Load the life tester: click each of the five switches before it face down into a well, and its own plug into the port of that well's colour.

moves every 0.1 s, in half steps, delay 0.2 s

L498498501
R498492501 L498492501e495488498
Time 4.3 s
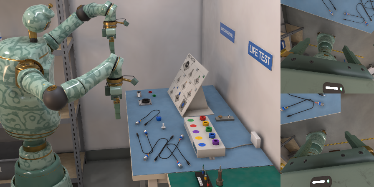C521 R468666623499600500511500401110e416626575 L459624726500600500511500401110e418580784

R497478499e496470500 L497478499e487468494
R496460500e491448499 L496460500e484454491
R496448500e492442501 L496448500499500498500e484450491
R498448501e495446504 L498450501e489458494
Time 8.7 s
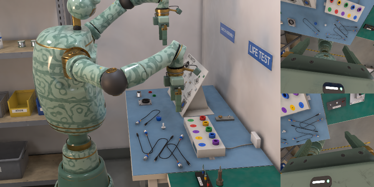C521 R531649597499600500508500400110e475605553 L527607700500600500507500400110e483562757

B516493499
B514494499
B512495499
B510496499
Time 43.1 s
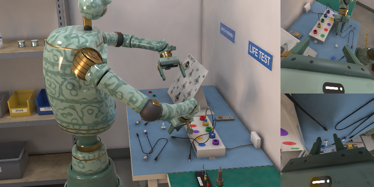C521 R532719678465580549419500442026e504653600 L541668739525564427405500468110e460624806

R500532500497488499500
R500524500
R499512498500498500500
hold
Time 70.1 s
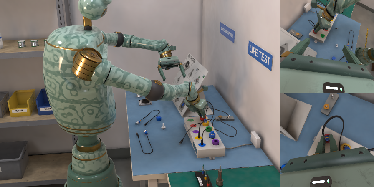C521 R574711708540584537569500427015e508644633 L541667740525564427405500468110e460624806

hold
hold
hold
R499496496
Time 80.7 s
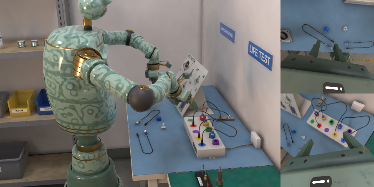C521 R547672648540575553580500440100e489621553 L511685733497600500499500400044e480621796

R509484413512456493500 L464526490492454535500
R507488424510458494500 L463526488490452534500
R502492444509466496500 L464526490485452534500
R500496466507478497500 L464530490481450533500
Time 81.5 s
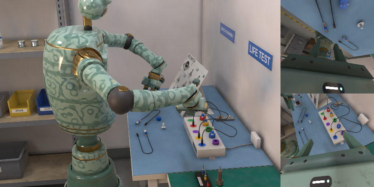C521 R549667623515564575598500481100e479619546 L496698728459584465565500424044e472628799

L470564494473456519500
L478564498479466512500
L487558499488480507500
L493540498494490502500
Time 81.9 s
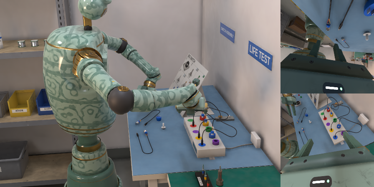C521 R549667623515564575598500480100e479619546 L490708727461569439584500446044e464634802

L497518499
hold
hold
hold
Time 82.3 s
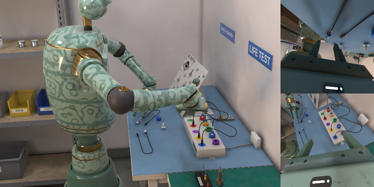C521 R549667623515564575598500480100e479619546 L488717727466564431589500455044e461639801

hold
L500512500500502500490
L499524498500504500500
L501532497
L501534497502502499500
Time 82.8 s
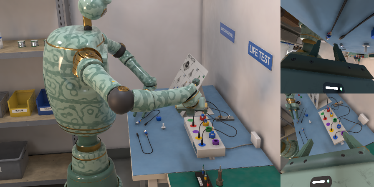C521 R549667623515564575598500480100e479619546 L488720727465564432589500454034e462640800

L500528500
L498518501
L500508500500500500500
hold
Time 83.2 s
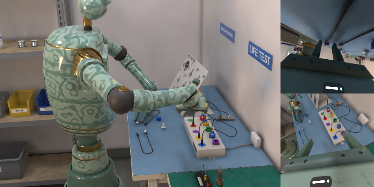C521 R549667623515564575598500480100e479619546 L488725727464565433588500453034e463643797

L500500500
L498500501500500500466
hold
hold
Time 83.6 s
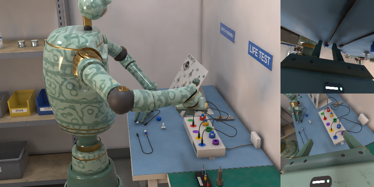C521 R549667623515564575598500480100e479619546 L488726726464564432588500453020e463644797

hold
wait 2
L503474497502498499500
L507446491504496499500
L512418482506492498500
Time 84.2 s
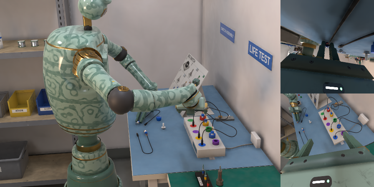C521 R549668623515564575598500480100e479619546 L488724726464565433589500454015e463643798

L518400474507490497500
L520392469511490496500
L519390467513490495500
L519390465515492494500
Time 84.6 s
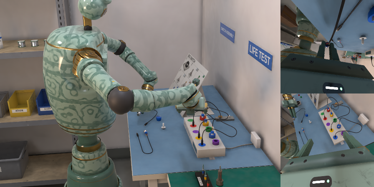C521 R549667623515564575598500480100e479619546 L492705721471570435591501460015e462633803

L515390462519494493500
L511392461522498491500
L507394463524502491500
L503394463526504490500e566436472
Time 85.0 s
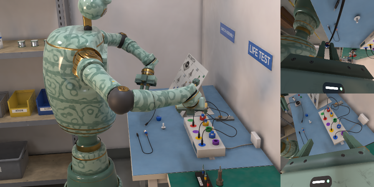C521 R549667623515564575598500480100e479619546 L496681714479580444593500464015e468623803

L499394464529506491500e575424460
L494396464529508491500e575414450
L492394462528510489500e570390437
Re499500498 L487398462527512487500e554360428
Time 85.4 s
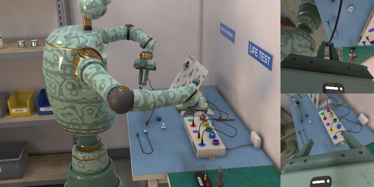C521 R549667623515564575598500480100e479619546 L496658706484591463592500460015e483607795

L483398457525514488500e531340415
L480404448520520490500e507340407
L480414437513528490500e493360400
L486440426510540492500e505408395
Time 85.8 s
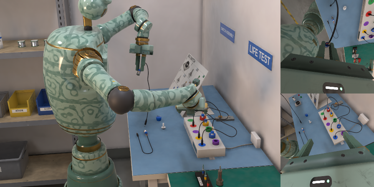C521 R549667623515564575598500480100e479619546 L493637696489598482587501450015e490575778

L495464416507548495500e526458396
L505486412503554497500e539494397
L512500414500556496500
L515516417502556493500
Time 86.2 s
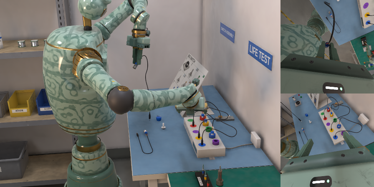C521 R549668623515564575598500480100e479619546 L492628679488599492565501424015e494563755

L521530421502554493500
L530556435501544491500e541562424
L542582454501532487500e540576444
L554596479502522482500
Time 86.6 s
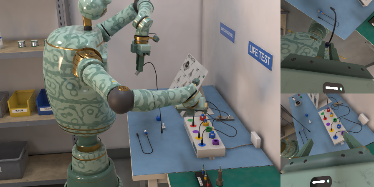C521 R549667623515564575598500480100e479619546 L496634662491600498532501405015e502571735

L564596499502516478500
L573590512503516473500
L581582520503518469500
L587576524502520467500
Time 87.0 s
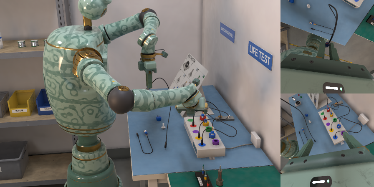C521 R549667623515564575598500480100e479619546 L509654660505600502518501402015e508584730

L589572526502520467500e514560520
L594568526502520465500e513564527
L596564527500520466500
L600560526498518467500
